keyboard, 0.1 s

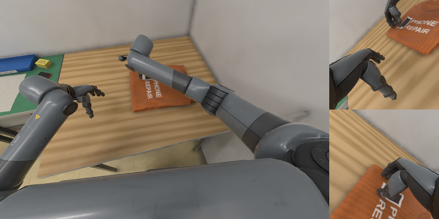R -138 512 536, -5 99 -12, -23 11 97, 40, tips 17 18 124, 26 75 124, 6 75 125, -15 75 121. L -310 484 311, 6 99 -9, -3 -8 -100, 96, tips 17 13 122, 29 -106 123, 6 -107 124, -18 -107 121. Base. Camera 564, 0 86 50, 100 0 0

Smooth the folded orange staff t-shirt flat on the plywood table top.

R> a3 f3 w5
